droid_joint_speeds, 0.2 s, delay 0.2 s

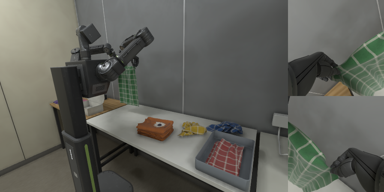R joints 135 29 -107 113 86 -75 88, 486 -41 500, 9 5 -99, 99 -5 9, 0, tips 14 34 105, 19 42 106, 5 42 106, -10 38 102, -23 40 92. L joints 138 52 -112 115 87 -70 59, 505 178 508, 9 -1 -100, -99 9 -9, 0, tips 14 -42 104, 17 -48 107, 3 -37 105, -11 -38 102, -23 -40 91. Torso joints 813. Base. Camera -468 -900 547, 75 61 -25, 61 -79 -6

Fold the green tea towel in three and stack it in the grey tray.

[0.00, 0.00, 0.00, 0.00, 0.00, 0.00, 0.00, 1.00, 0.000, 0.000, 0.000, 0.000, 0.000, 0.000, 0.000, 0.000, 0.000, 0.000, 0.000, 0.000, 0.000, 0.000, 0.000, 0.00, 0.00, 0.00, 0.00, 0.00, 0.00, 0.00, 1.00, 0.000, 0.000, 0.000, 0.000, 0.000, 0.000, 0.000, 0.000, 0.000, 0.000, 0.000, 0.000, 0.000, 0.000, 0.000, 0.000, 0.000, 0.000, 0.00]
